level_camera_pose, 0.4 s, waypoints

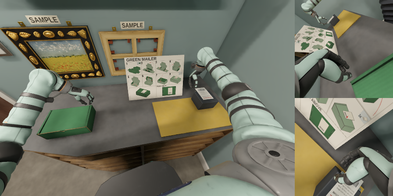R 329 443 519, 10 76 -64, -12 64 75, 30, tips 13 18 104, 17 60 105, 4 61 105. L -331 438 354, -4 100 -1, -95 -4 -32, 9, tips 13 -29 104, 18 -50 105, 3 -50 105. Base. Head -18 44. Camera 568, 1 74 67, 100 -2 0
R582611380510576436488564575030t500500500i500500500m500500500 L417609338496600499405496468009t500500500i500500500m500500500 B500500500 E500500

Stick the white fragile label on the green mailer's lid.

R582611380511576436488564575030 L417610338497600499405496468009 B496428516
